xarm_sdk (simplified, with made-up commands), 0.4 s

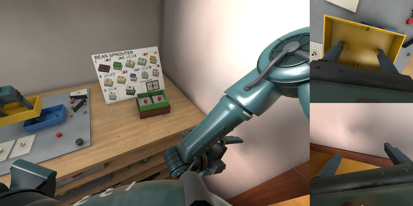R 352 -171 93, 48 -82 -33, 38 -15 91, 110. L 300 682 122, 18 17 -97, 68 -74 0, 85. Base. Camera 110 22 489, 72 19 -67, 26 -97 0
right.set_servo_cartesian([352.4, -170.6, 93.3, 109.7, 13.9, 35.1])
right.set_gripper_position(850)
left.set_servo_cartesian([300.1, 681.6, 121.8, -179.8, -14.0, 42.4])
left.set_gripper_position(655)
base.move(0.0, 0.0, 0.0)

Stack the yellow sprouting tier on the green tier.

right.set_servo_cartesian([352.3, -170.4, 92.9, 109.7, 13.9, 35.2])
left.set_servo_cartesian([348.8, 593.1, 136.6, -179.5, -14.1, 40.6])
left.set_gripper_position(607)
base.move(-0.1, 0.0, 0.0)
